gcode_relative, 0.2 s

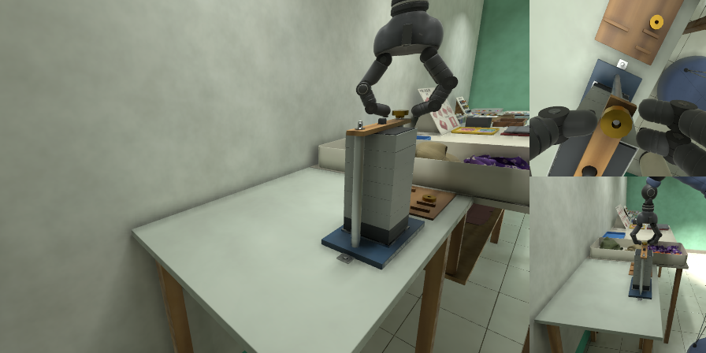R 588 -292 231, 0 0 -100, -99 12 0, 36, tips 0 -30 158, 15 28 160, -15 29 160. Camera 657 305 286, 34 -90 -29, -94 -33 -6

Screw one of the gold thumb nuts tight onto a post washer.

G91 G1 X-0.4 Y0.2 Z0.4 A0.2 B-0.2 C20.3 S36.8
